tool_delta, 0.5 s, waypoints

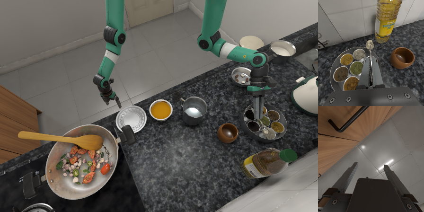R -345 897 515, -2 100 -3, -96 -1 29, 80. L 410 670 308, 8 66 -75, -99 -5 -15, 6. Base. Camera 1595, -5 87 49, 100 5 0

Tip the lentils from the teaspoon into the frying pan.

R500500500 L550639465476498520494
